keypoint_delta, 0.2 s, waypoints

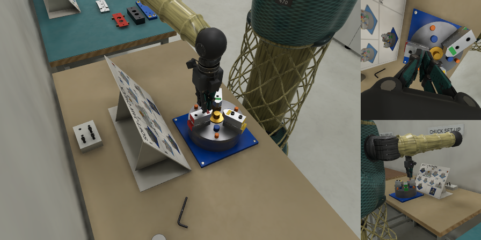R 87 641 621, 0 100 -1, 90 0 44, 6. Base. Camera 832, 1 76 65, 100 -1 0

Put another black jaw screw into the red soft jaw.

R501506500505500503494500497 B500500500
